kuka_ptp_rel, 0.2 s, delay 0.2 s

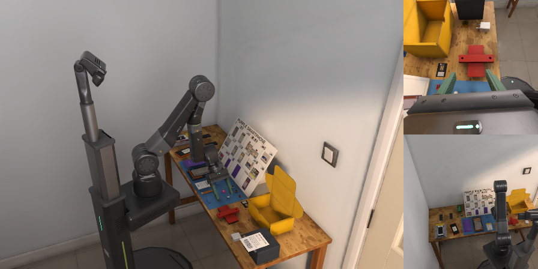R joints 24 48 128 -97 40 -6, 335 -265 76, -13 -63 -76, -98 20 0, 70. Torso joints 502. Base. Camera -641 -1240 1195, 57 66 -49, 75 -66 -1

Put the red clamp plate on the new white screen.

PTP_REL {A1 0.87, A2 0.09, A3 -0.25, A4 0.58, A5 -0.18, A6 -0.40}
